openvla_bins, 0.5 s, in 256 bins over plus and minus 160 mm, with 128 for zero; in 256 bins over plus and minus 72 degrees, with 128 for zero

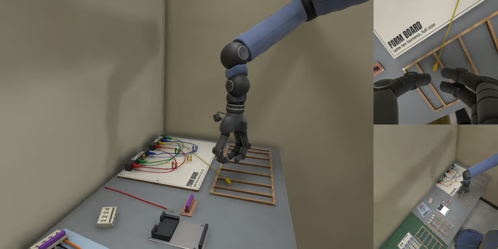R 150 128 901, -5 96 26, 77 -13 63, 16, tips 0 -20 158, 15 19 160, -15 19 160. Base. Camera 446, 4 -96 -27

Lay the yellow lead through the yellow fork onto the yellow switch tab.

118 169 155 129 124 127 28 128 128 128 128 128 128 128 128 128 128 128 128
